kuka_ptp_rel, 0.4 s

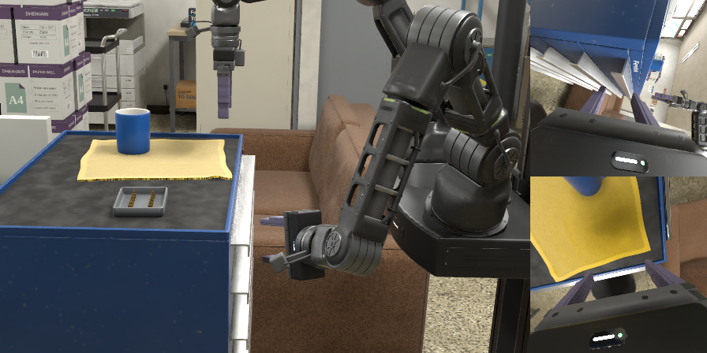R joints -27 26 -24 79 -10 79 7, 549 -197 216, 0 0 -100, 0 -100 0, 110. L joints 34 26 -17 118 62 76 -71, 441 265 74, 46 -84 -30, 8 -29 95, 56. Torso joints 542. Camera 455 1455 563, 0 -95 -30, -100 0 2

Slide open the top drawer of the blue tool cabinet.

L: PTP_REL {A1 17.80, A2 7.70, A3 14.78, A4 2.63, A5 8.31, A6 2.08, A7 -8.03}
L: GRIP(52.6)
